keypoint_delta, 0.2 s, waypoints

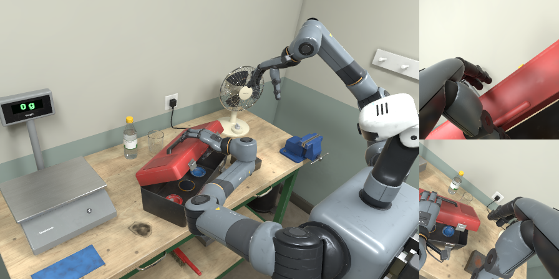R 235 441 1017, 0 100 0, -67 0 74, 96, tips 17 -13 122, 29 106 124, 6 107 125, -18 107 121. L 15 707 1022, -59 76 27, 69 65 -32, 89, tips 17 6 123, 28 -99 125, 6 -99 125, -17 -99 121. Camera 967, 6 55 84, 99 -10 0

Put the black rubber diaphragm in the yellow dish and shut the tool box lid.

R500500501 L535548484471486513493474503t500499500i500500500m500500500r500500500
